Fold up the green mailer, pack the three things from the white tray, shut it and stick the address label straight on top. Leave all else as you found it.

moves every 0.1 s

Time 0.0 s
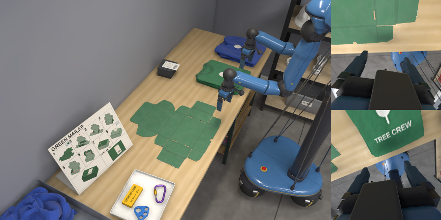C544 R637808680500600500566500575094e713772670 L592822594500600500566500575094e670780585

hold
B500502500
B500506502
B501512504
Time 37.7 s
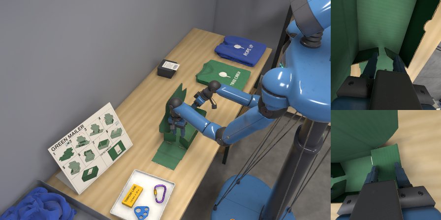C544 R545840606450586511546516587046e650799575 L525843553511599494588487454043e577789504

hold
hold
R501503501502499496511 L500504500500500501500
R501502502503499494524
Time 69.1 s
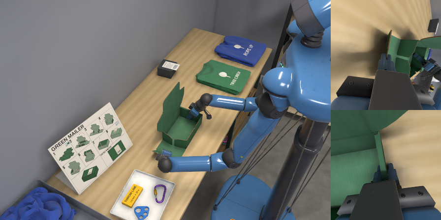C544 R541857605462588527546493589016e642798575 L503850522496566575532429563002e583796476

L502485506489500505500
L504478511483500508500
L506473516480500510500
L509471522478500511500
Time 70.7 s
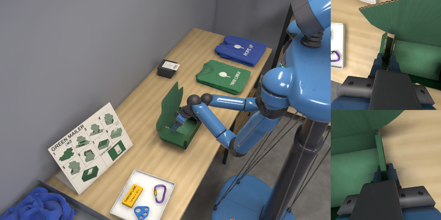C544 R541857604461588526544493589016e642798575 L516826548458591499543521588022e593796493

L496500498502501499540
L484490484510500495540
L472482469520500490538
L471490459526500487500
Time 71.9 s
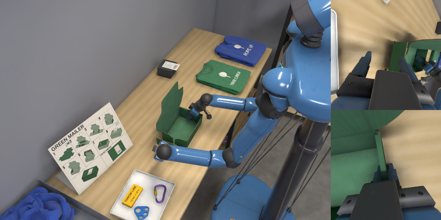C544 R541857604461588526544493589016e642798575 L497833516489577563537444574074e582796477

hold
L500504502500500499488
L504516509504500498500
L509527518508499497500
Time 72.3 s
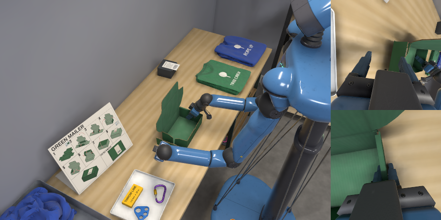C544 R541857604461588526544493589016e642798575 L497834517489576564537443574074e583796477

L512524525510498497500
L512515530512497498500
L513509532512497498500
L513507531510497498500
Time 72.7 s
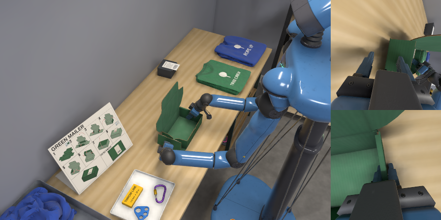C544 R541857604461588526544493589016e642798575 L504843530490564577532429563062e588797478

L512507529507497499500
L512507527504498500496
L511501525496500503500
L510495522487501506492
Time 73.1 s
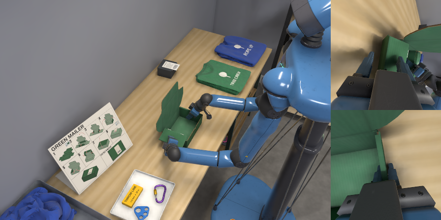C544 R541857604461588527544493589016e642798575 L509845542487560579530427561062e594798479

L508492519483500508500
L507494516482500509493
L506496515481500509500
L506498515481500508500
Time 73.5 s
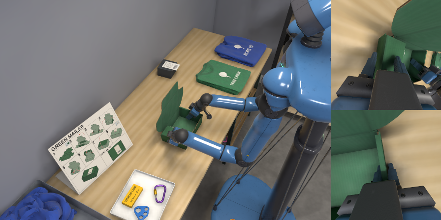C544 R541857604461588527544493589016e642798575 L513842549478577560538451578047e598799481

L505500515481501509500
L504501513482501509500
L502501508489500506500
L499501503496500502500
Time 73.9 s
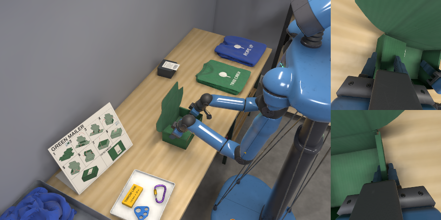C544 R541857604461588527544493589016e642798575 L516841554468586540543475587047e598799484

hold
hold
L498503502498500501500
L498506504496500502497
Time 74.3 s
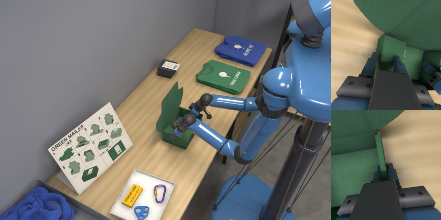C544 R541857604461588527544493589016e642798575 L516841554467586539544477587047e598798484

L498512503496500502500
L498518500495500502500
L499521500491500504500
L499521501486500506500
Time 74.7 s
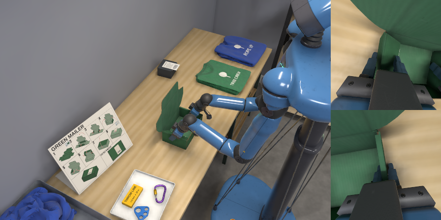C544 R541857604461588527544493589016e642798575 L515848555463588531545487589044e598798486

L498522498483500508500
L496520495484500508488
L495511493491500504500
L496505494497500501490
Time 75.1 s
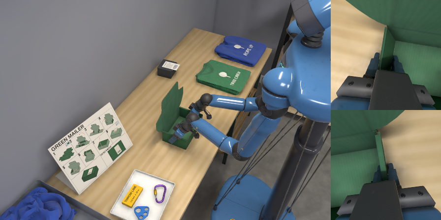C544 R541857604461588527544493589016e642798575 L514854553454588514545510589034e597798489

L496504493499499500490
L496502495499499500490
L497501496
hold
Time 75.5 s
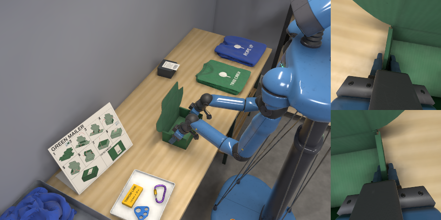C544 R541857604461588527544493589016e642798575 L514854552455588514545509589021e597798488

hold
L498500498498500501496
hold
hold
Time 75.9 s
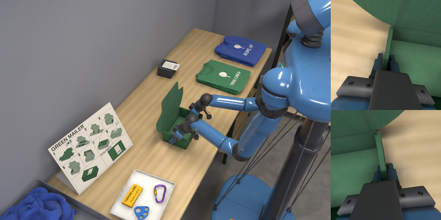C544 R541857604461588527544493589016e642798575 L514854551455588514545509589019e597798488

hold
hold
hold
L498500499
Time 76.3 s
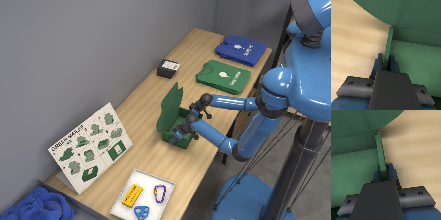C544 R541857604461588527544493589016e642798575 L514854551455588513545510589019e597798488

hold
hold
L498504500
L498508500
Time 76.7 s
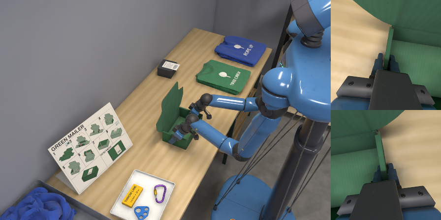C544 R541857604461588527544492589016e642798575 L514855551454588513545510589018e597798488

L498512500
L498514499
L498515498
L498516498
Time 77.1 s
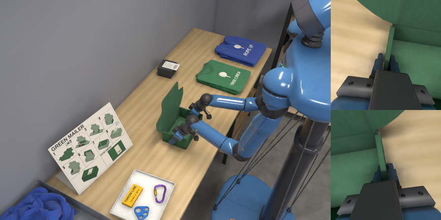C544 R541857604461588527544492589016e641798575 L513856551454588513544510589018e597798488

L498517498
L498518498
L497519498
R502511502506501499510 L497519499500501500507
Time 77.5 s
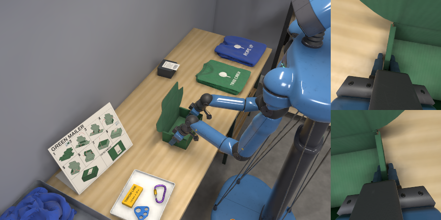C544 R541857604461588527544492589016e641798575 L513857551454588512544511589019e596798489

hold
L498517500
R502511502505501500500 L498518501
L498517502
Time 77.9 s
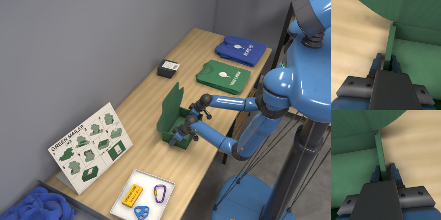C544 R542857605463588529545490589026e641798575 L514858551456589512544510589026e596798489

R501511501
hold
hold
R500506498502500501508 L498507502500499503508
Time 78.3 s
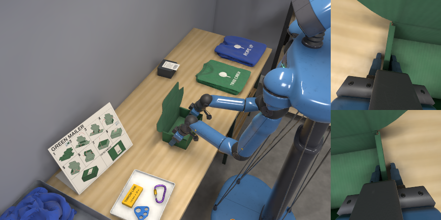C544 R542857605463588530545489589026e641798575 L514858551457589512546510589026e596798489

R501500496 L500496503
R505488494 L505484501
R512475493 L511472496
R515464493 L516463493
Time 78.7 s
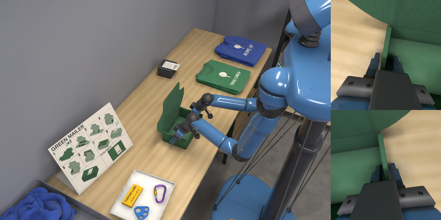C544 R544852603463588530545488589026e645799574 L516851551455589512545511589034e599799486

R516461493 L515461491
R514466495 L510463487
R514473500500500500492 L504467480500498500540
R520476508500500499500 L492477465502490498540
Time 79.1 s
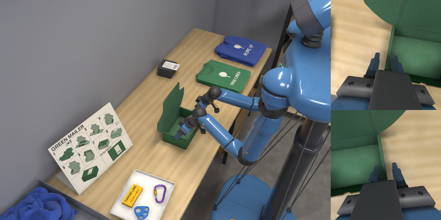C544 R551837601462587531545488589034e652799573 L521835544454588512543511589034e603799482

R528477517500500498500 L481487450503482496540
R533482524500501497500 L474494444503478496540
R535487529500502496500 L470499444503476496532
R536491532499502496500 L467503446503474495500
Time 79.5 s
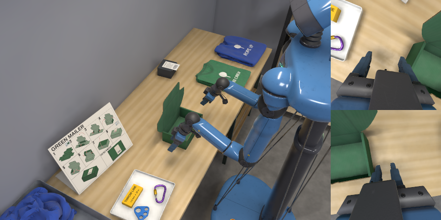C544 R565828611465589531545487588026e658800572 L511831521457590503514504599079e602799480

R536492533499501496500 L464504449503471494500
R535492533500501496500 L462506452504470494500
R535493533500502496500 L461506454504470495500
R535492533500502496500 L460506454503470495500
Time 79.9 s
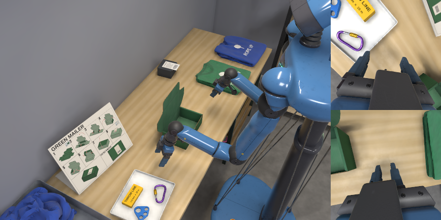C544 R581824625471591530546486588026e662799570 L494834500467594491470499596082e588797482

R536491533500502496500 L461506455504470495500
R536492533500502496500 L461506455504470495500
R534492532500502496500 L461505456504470495500
R531493529500501496500 L462504458504471495500
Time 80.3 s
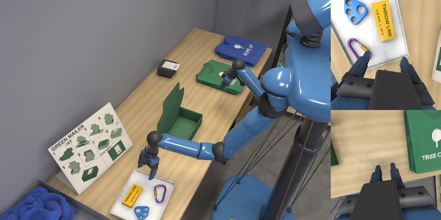C544 R596821639476592530547484587026e661799569 L477837480481597485431498572082e567789481

R527494526500501497500 L465504461503473495500
R522495521500501498500 L471504467503478496500
R516496516500501498500 L479502476502484498500
R509498509 L489500487501491499500
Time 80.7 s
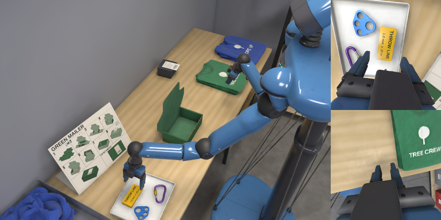C544 R606818649479593530548483586026e658800572 L465839466493599484411500545082e549777476

hold
R501500500
hold
R500500500
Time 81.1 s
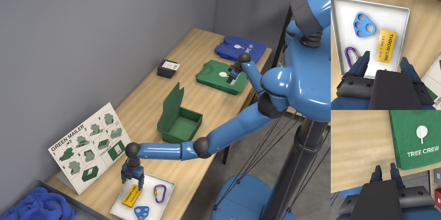C544 R607818649480593530548482586026e658800572 L464838465493599485410500543082e548776475

hold
hold
R501499501 L501499500
hold
R501500500
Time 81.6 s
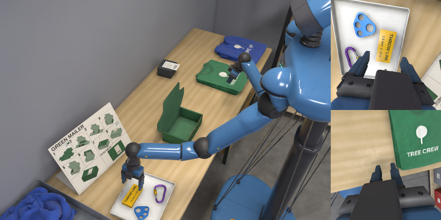C544 R607818650480593530548482586026e658800573 L464838465493599485410500543082e548776475

hold
hold
L499516495500500500497
L499532491
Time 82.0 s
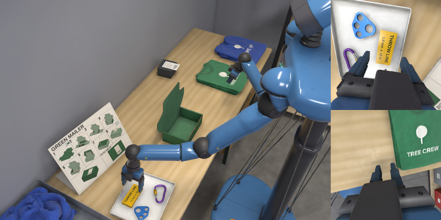C544 R607818650480593530548482586026e658800572 L464843464493599485410501543081e547775475

L499538492
L498536495500500501500
L499529497
L499520499
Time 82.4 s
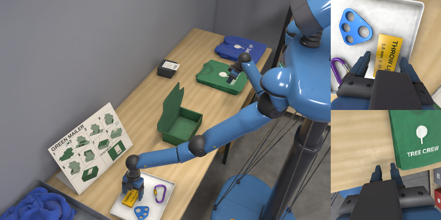C544 R607818650480593530548482586026e658800572 L463858461493599485410500543079e542770473

L500510500
hold
hold
L500500500500500500460
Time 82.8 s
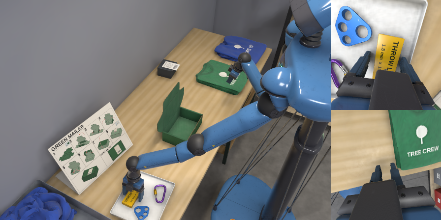C544 R607818650480593530548482586026e658800572 L463859462493599485410500543079e541768473

L500500500500500500460
L500500500500500500460
L501500500500500500460
L500499500500500500460
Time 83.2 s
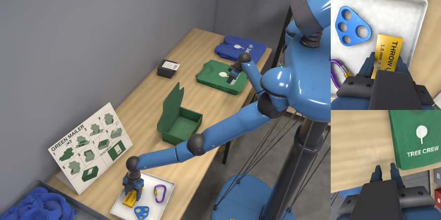C544 R607818650480593530548482586026e658800572 L463859462493599485410500543054e541768473

L500499500500500500490
L500499500500500500490
L500500500500500500490
L500500500
hold
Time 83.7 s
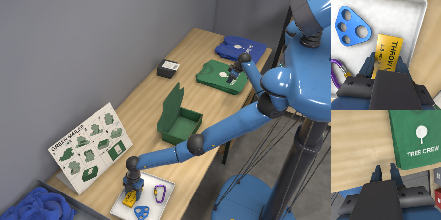C544 R607818650480593530548482586026e658800572 L463859462493599485410500543054e540768473

hold
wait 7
L501499500
hold
L500499500
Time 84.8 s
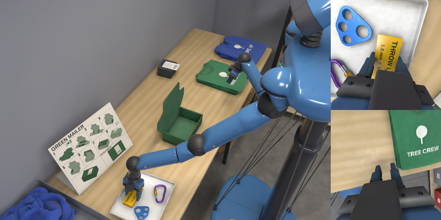C544 R607818650480593530548482586026e658800572 L464859462493599485410500543054e541769473

hold
hold
L500483500
L500466500
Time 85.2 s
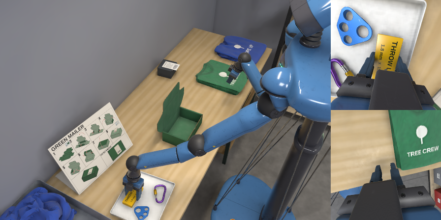C544 R607818650480593530548482586026e658800572 L463856462493599484410500543054e543771473

L504455503
L508446508
L518451521500506500500
L531468537500518499500
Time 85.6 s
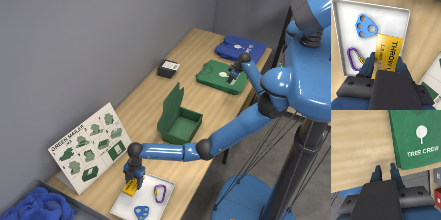C544 R607818649480593530548482586026e658800572 L467835466491598485412499547054e552780476

L540484547500526499500
L543494551500529499500
L545499552500529499500
L545500552500529499500
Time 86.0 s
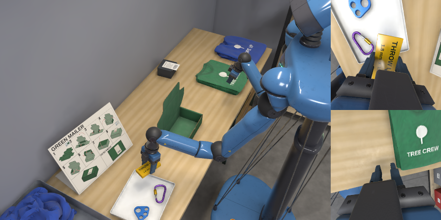C544 R607818650480593530548482586026e658800572 L485831488486598489438500579054e571791482

L545500552500529499500
L545500553500529499500
L543501555501528499500
L539502557501526499500
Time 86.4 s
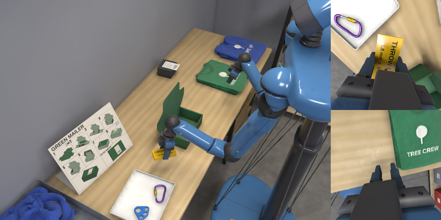C544 R607818650480593530548482586026e658800572 L505830511483598496477500597054e586796485

L535502560500522500500
L531502563500519500500
L528502564501517499500
L526502564501516499500
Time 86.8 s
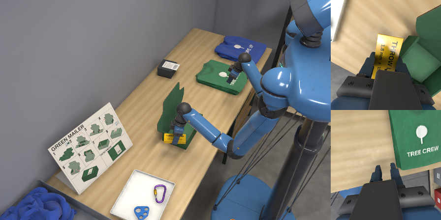C544 R607818650480593530548482586026e658800572 L519831538483598501507500600054e590796491

L526503564501516500500
L526503565501516500500
L526502563500515499500
L524501560500514499500
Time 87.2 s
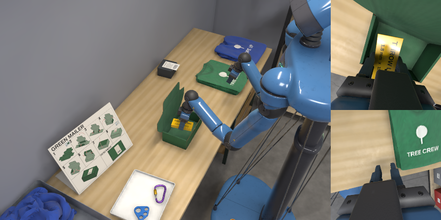C544 R607818650480593530548482586026e658800572 L530832566484599504530501595054e588793502

L521501553501513500500
L517501542501510500500
L511501527501506500500
L505500512501503500500
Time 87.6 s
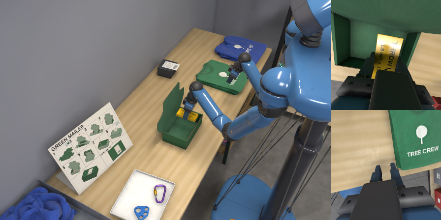C544 R607818650480593530548482586026e658800572 L537833584484599507544500590054e587789512

hold
hold
hold
L495512502
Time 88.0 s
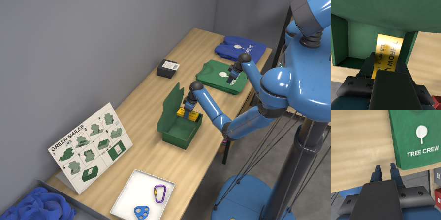C544 R607818649480593530548482586026e658800572 L537833585485598508545500590054e587789512

L490524504
L491533504
L495537502
L499537500
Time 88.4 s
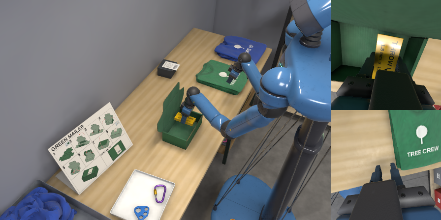C544 R607818650480593530548482586026e658800572 L534847586485599507544500590054e585788514

L500532500
L501525500
L501517500500500500514
L500509500
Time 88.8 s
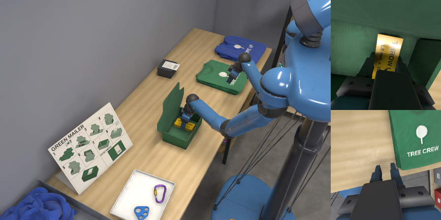C544 R607818650480593530548482586026e658800572 L534859586485599507544500590054e585787515

hold
hold
hold
hold
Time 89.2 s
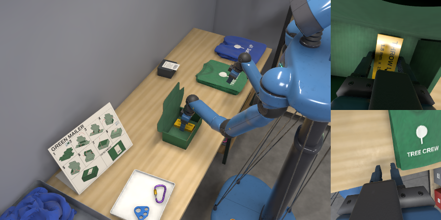C544 R607818650480593530548482586026e658800572 L534859586485599508544500590068e585787515

hold
hold
L500489500
L500476500
L500463500
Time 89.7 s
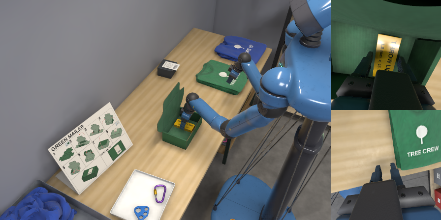C544 R607818650480593530548482586026e658800572 L534854586485599508545500590068e585788514

L500455498500500500464
L499454492
L496459481499498500500
L490472461499490500500
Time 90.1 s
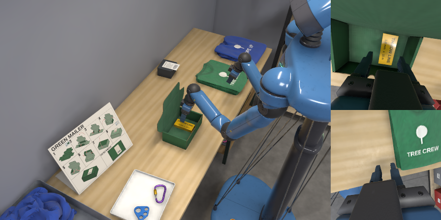C544 R607818650480593530548482586026e658800572 L533835582484598508544500590068e586789512

L485485442500482499500
L483494433500479499500
L482499430499478500500
L483501430499477500500
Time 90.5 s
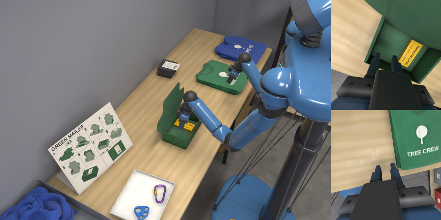C544 R607818649480593530548482586026e658800572 L526831555483599503515499599032e589795497

L483501431499477500500
L483501430499477500500
L483501430499477500500
L483503433499475500500
